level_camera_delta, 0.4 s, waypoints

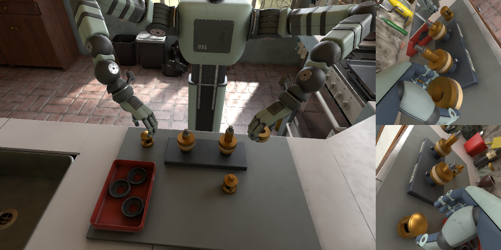R -133 515 534, 0 100 0, 86 0 -50, 52, tips 12 7 105, 18 72 105, 3 72 105, -11 72 102. L 231 502 501, -1 100 -1, 94 1 35, 51, tips 13 -9 105, 18 -72 106, 3 -72 105, -11 -67 102. Base. Camera 610, 1 69 73, 100 -1 0

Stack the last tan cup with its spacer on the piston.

R500500500500500500501t500500500i500500500m500500500r500500500 L441435491502500501486t501482498i499511500m500506500r500501500 B500500500
